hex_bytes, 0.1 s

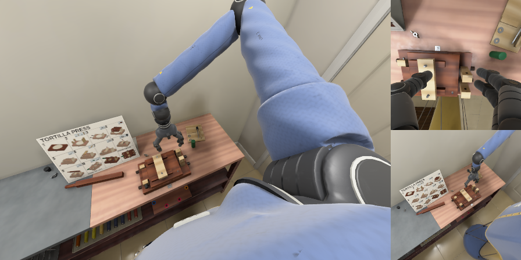R -150 651 442, 1 100 0, 92 -1 40, 97, tips 0 -65 177, 15 56 178, -15 54 178. Base. Head -30 49. Camera 1704, 0 76 66, 100 0 0

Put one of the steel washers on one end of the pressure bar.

8588A58048008008007B080082E8008007D47CD8007CE7B3800800800800800
